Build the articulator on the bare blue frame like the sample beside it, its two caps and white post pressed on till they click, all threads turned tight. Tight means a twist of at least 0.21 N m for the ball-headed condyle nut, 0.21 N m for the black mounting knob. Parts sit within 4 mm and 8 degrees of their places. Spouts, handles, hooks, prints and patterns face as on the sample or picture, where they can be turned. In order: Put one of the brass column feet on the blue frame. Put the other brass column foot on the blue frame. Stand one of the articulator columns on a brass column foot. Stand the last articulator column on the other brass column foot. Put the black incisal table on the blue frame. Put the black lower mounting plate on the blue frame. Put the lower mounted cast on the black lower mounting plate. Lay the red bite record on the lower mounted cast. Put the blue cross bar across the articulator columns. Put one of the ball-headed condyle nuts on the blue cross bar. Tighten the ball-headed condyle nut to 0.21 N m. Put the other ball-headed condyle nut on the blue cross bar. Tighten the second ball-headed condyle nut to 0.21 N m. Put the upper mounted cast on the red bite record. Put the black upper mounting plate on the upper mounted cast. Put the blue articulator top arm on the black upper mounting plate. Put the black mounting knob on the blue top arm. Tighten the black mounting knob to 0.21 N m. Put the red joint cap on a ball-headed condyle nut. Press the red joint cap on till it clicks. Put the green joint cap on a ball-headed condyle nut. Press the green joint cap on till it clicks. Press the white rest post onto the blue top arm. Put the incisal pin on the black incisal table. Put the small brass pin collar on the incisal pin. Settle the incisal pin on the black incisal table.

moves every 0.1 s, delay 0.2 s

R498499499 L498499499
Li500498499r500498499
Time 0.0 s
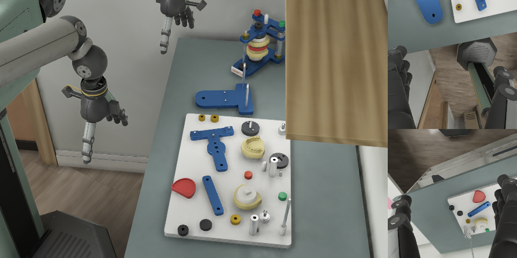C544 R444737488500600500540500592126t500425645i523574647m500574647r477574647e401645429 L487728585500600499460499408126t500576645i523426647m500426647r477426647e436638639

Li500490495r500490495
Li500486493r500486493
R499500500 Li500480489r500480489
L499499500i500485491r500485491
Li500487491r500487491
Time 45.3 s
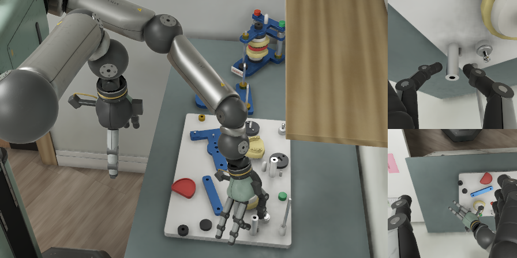C544 R461711455500600500510500600126t500425645i523574647m500574647r477574647e441620386 L539786460526592472573500568031t500525645i523398629m500477647r477397629e480695539

Lt500495500m500505500
L499498501t500495500m500505500
Lt500495500m500505500
Lt500495500m500505500
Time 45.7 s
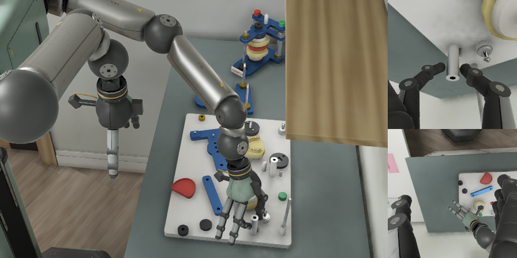C544 R461711455500600500510500600126t500425645i523574647m500574647r477574647e441620386 L539786460526592472573500568019t500520645i523398629m500483647r477398629e480695539

Lt500498499m500504498
Lt500492497i500504503m500513495r500502502
Lt500487494i500506505m500521490r500506505
Lt500485493i500506505m500523489r500506505
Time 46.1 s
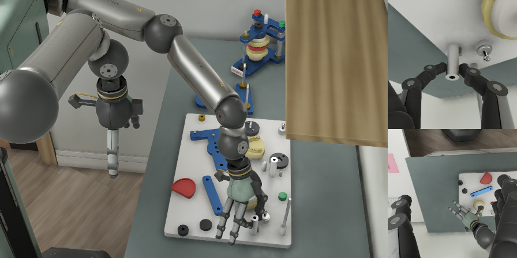C544 R461711455500600500510500600126t500425645i523574647m500574647r477574647e441620386 L539786460526592472573500568015t500518645i523398630m500485646r477398630e480695539

L499497501t500484493i500506505m500523489r500506505
L499491501i500506505r500506505
L499484502t500485494i500507505r500506505
L498476506500499500500i500507504r500506504e506485508
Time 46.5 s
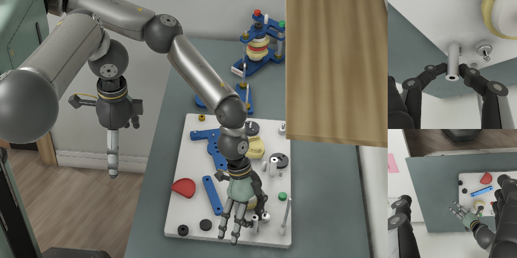C544 R461711455500600500510500600126t500425645i523574647m500574647r477574647e441620386 L539785460526592472573500568013t500517644i523406636m500486646r477405635e480694539

L499470513500498500500i500507504r500504503
L500472528500497500500i500507504r500503502
L500478542500495500500i500507504r500503502
L500484550500494500500i500507504r500501501
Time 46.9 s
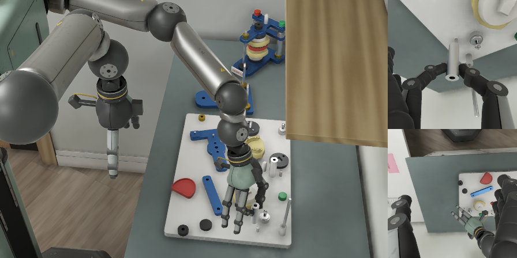C544 R461711455500600501510500600126t500425645i523574647m500574647r477574647e441620386 L539774466527592473571500570013t500517644i523414641m500486646r477410640e483688548

L500488552500494500500
L500491553500493500500
L500492552500492500500
L499492551500492501500
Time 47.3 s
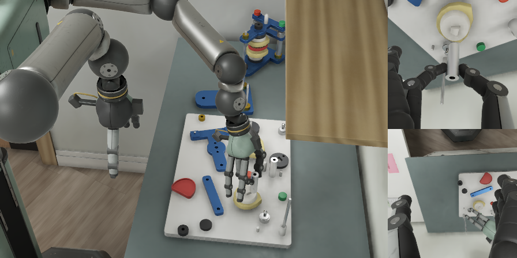C544 R461711455500600500510500600126t500425645i523574647m500574647r477574647e441620386 L540768488530592476564500577013t500517644i523421645m500486646r477412641e483686569

L500491552500492500500
L500491553500492500500e488492537
L500492552500492500500
L500491552500491500500
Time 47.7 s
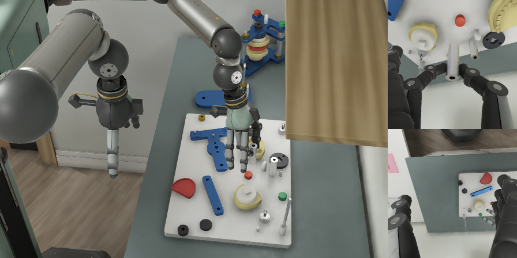C544 R461711455500600500510500600126t500425645i523574647m500574647r477574647e441620386 L541765511533592479554500584013t500517644i523421645m500486646r477413641e478684587

L500491551500491500500
L500491551501491500500
L500492551501492500500
L500491551500492500500
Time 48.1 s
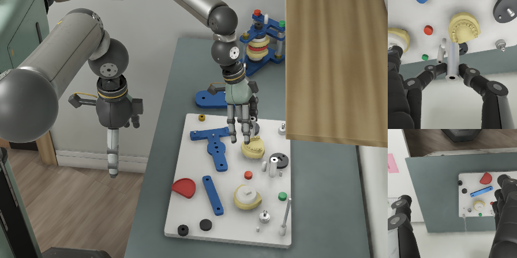C544 R461711456500600500510500600126t500425645i523574647m500574647r477574647e441620386 L542761534535592484542500591013t500517644i523421645m500486646r477413641e470681602

L500491552500492500500e482490524
L500491551500492500500
L500491551500493500500
L500492550500493500500
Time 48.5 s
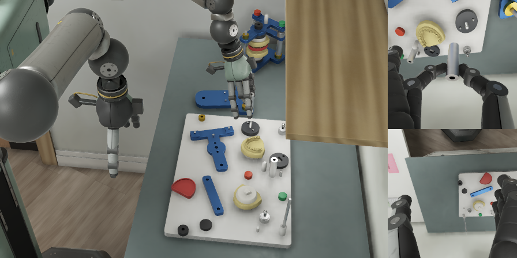C544 R461711456500600500510500600126t500425645i523574647m500574647r477574647e441620386 L543758557537592488531500595013t500517644i523421645m500486646r477413641e461678613

L500492548501493500500
L500494543501495500500
L500497536500496500500
L499504524500497500500
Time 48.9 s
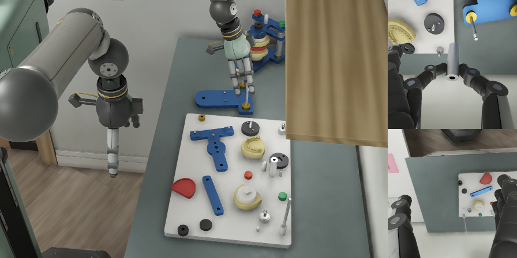C544 R461711456500600500510500600126t500425645i523574647m500574647r477574647e441620386 L544755578538592492522499598013t500517644i523421645m500486646r477413641e453676621

L499508512
L499505504
hold
hold
